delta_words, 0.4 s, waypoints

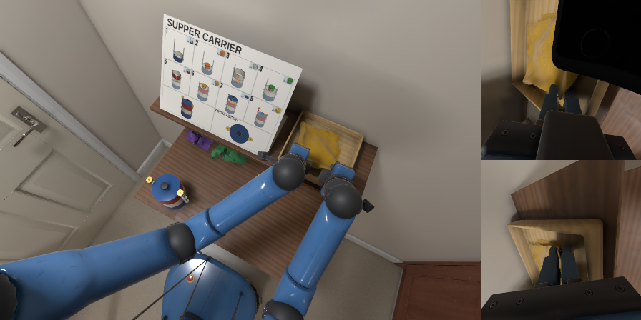R 300 675 258, 28 74 61, -35 67 -66, 9. L 196 675 313, 34 75 57, -35 66 -66, 16. Base. Camera 1037, 2 92 40, 100 -2 0

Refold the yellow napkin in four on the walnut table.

R left 1 up 1 near 1 tipaway 0 open 7 L up 1 near 1 B500500500
